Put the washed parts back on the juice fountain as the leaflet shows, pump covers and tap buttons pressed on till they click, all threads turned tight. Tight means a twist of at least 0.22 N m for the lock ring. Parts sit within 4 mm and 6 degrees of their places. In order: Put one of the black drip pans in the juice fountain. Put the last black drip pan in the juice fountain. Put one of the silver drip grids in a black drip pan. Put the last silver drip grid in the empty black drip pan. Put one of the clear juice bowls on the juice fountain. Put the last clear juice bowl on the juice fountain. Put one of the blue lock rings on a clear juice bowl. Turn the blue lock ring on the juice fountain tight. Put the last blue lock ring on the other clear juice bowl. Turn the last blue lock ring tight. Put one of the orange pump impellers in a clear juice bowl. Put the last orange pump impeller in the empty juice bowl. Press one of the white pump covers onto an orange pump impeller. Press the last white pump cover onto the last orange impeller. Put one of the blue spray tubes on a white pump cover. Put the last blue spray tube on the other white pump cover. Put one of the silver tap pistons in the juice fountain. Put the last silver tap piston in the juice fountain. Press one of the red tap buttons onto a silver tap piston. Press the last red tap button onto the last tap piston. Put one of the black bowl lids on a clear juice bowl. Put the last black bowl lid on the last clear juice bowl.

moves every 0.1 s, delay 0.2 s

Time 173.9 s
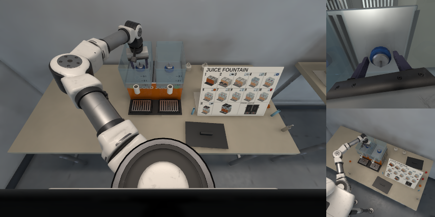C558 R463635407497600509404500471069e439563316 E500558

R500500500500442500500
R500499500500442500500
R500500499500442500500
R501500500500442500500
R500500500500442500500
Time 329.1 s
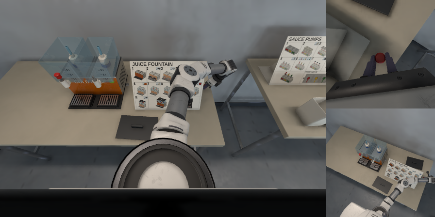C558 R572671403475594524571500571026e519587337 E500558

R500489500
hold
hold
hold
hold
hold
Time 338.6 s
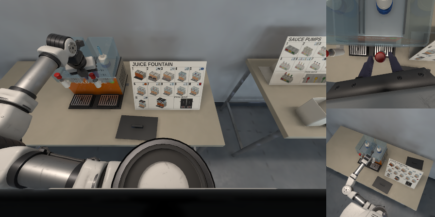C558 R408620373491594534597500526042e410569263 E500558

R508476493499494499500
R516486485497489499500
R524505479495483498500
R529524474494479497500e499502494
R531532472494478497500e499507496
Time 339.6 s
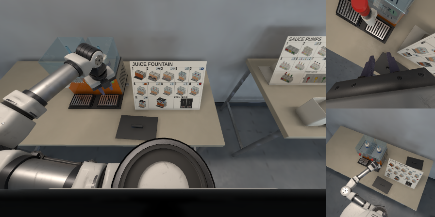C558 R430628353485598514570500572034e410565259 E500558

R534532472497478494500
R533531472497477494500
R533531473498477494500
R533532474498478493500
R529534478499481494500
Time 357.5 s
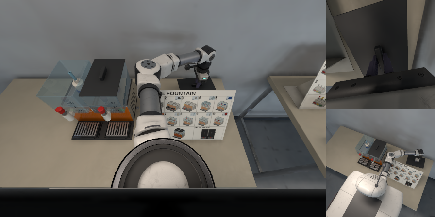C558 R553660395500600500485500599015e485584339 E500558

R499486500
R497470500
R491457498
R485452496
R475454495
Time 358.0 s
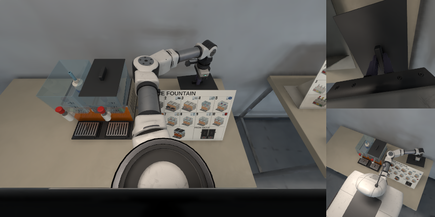C558 R552652395500600500485500599015e484580339 E500558

R467458493
R462462492
R459464491
R458465490
R458465491
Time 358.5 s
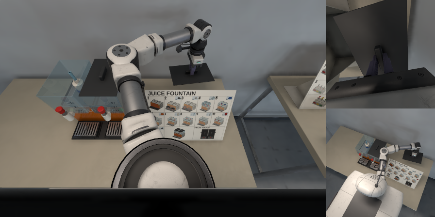C558 R536628391500600500485500599015e468567335 E500558

R459465491
R459466491
R458467491500499500500
R457468490500498500500
R455469490499496501500
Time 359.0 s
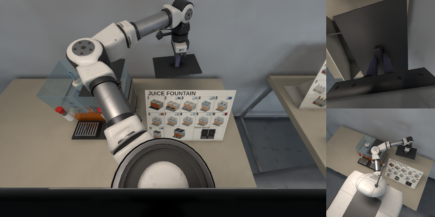C558 R513609386500600500485500599015e450557324 E500558

R455471490499495500500
R454473490500494500500e477492475
R452475490500492500500
R451478489500490500500
R451480489500489501500
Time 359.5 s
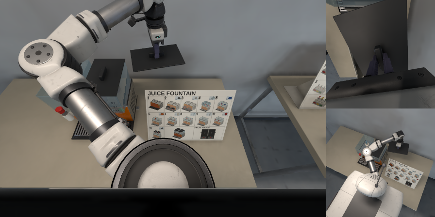C558 R488593380500600500476500597015e436550310 E500558

R450482489500487501500
R449484489499485500500
R448488489500483500500
R448491488500481500500
R447494488500479500500
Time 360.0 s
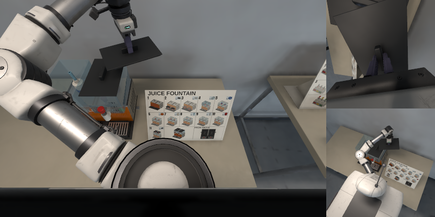C558 R460583374500600500453501588015e426546295 E500558

R447496488500478500500
R447498488500477501500
R447499488500476501500
R447500488500476500500
R447500488500476500500
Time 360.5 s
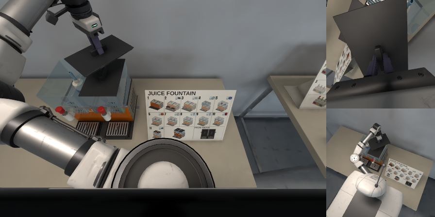C558 R431581367500600500421500562015e420545282 E500558

R447500489500476500500
R447500489500476501500
R450504489500478501500
R455508489500480500500
R466517492500485500500
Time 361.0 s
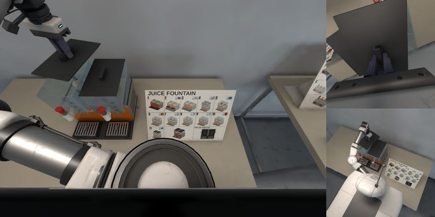C558 R402581360500600500402500520015e417545275 E500558

R479525496500491501500
R491527498500496501500
R497524499500498500500
R499514500
hold
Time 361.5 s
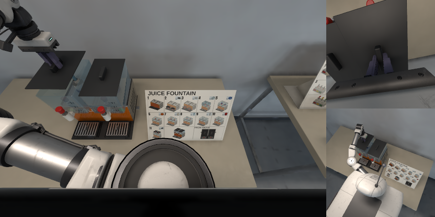C558 R389593357500600500400500500015e415550273 E500558

hold
hold
hold
R501502497498500497500
R502506496496500494500
R501507497497500495500
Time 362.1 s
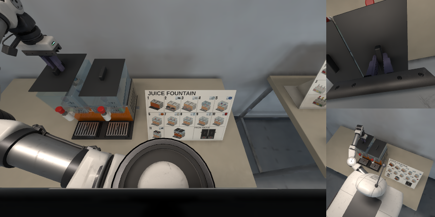C558 R389595357501600499400501500015e414552273 E500558

R501506499
R500505500
R499504501
R497503504
R496502505501500501500
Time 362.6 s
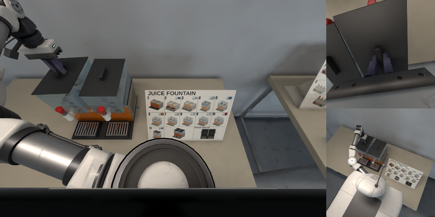C558 R389599356507600496400507500015e414554274 E500558

R498503503502500503500
R500504501502500504500
R500506500503500504500
R500507500503500503500
R501506499
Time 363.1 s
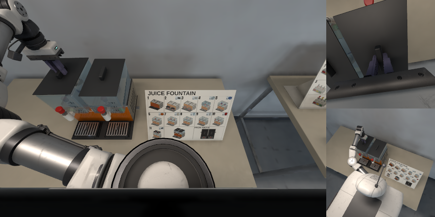C558 R388601357502600498400502500015e414554274 E500558

R501503499
hold
hold
R500501500
R500500500500500500515
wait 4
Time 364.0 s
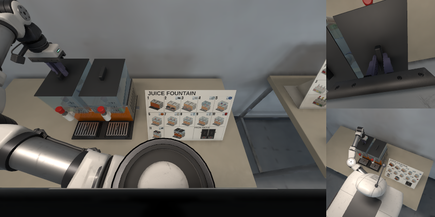C558 R388602357500600500400500500015e413555271 E500558

hold
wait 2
R500486500
R500472499
R501462493
R500459484
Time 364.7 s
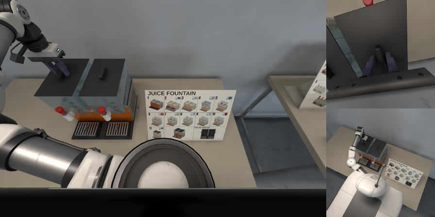C558 R388600357500600500400500500030e414554271 E500558

R500468469
R500479457
R499486452
R500489453
R500491462
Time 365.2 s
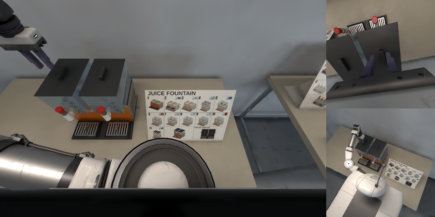C558 R389582345500600500400500500030e414545261 E500558

R500493474
R500497486
hold
hold
hold
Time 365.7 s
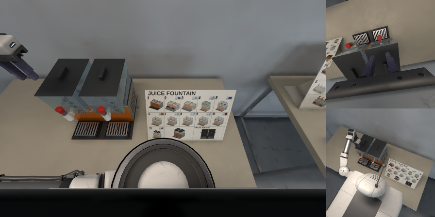C558 R389578327500600500400500500030e414543244 E500558

hold
hold
hold
hold
hold
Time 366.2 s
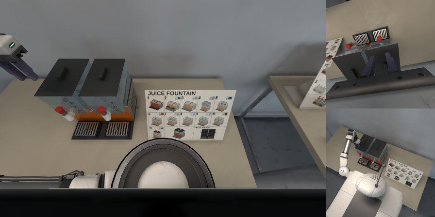C558 R389578327500600500400500500030e414543244 E500558

hold
hold
hold
hold
hold
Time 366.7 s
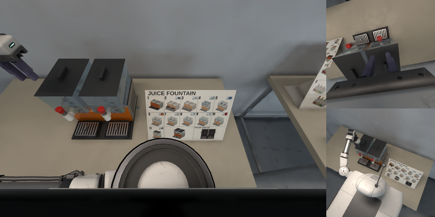C558 R389578327500600500400500500030e414543244 E500558

done
